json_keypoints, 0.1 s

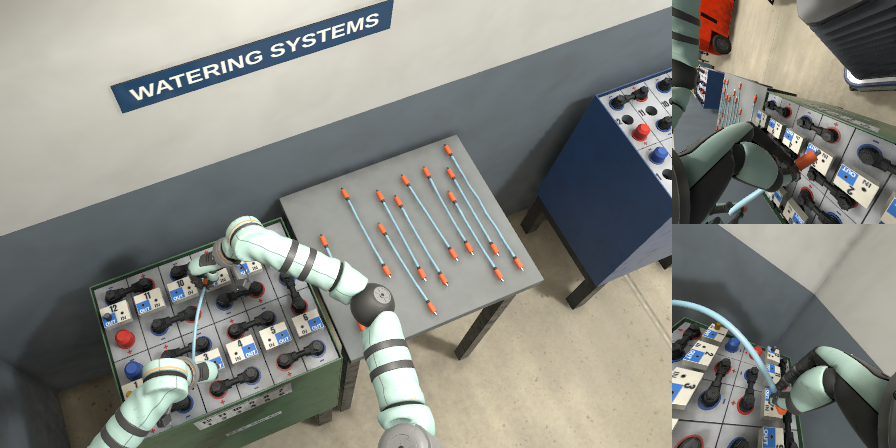R 628 -138 1043, -9 17 -98, 68 73 6, 0, tips 12 31 105, 13 47 106, 6 37 52. L 486 -16 1042, 50 15 -85, 36 86 36, 0, tips 14 -31 105, 14 -47 105, 5 -38 52. Base. Camera 66 -17 2394, 33 -29 -90, -63 -77 2
{"right": {"points": [639.5, -158.9, 1161.0, 621.4, -145.5, 1042.7, 635.0, -130.9, 1043.9], "thumb": [11.9, 31.3, 104.9], "index": [13.4, 46.9, 105.8], "middle": [5.8, 37.4, 52.1]}, "left": {"points": [426.2, -34.6, 1144.3, 489.4, -7.5, 1045.4, 482.2, -24.7, 1038.2], "thumb": [13.7, -30.7, 104.7], "index": [14.1, -47.0, 105.3], "middle": [5.1, -38.1, 52.0]}, "base": [0.0, 0.0, 0.000]}

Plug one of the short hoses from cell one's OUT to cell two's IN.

{"right": {"points": [639.7, -159.6, 1160.7, 621.6, -145.9, 1042.4, 635.2, -131.3, 1043.7], "thumb": [15.1, 56.2, 93.5], "index": [18.5, 22.9, 93.9], "middle": [5.8, 37.4, 52.2]}, "left": {"points": [426.6, -35.4, 1144.1, 489.7, -8.1, 1045.3, 482.5, -25.3, 1038.0], "thumb": [15.1, -53.5, 94.3], "index": [17.4, -25.7, 95.1]}, "base": [13.3, 45.9, -0.008]}
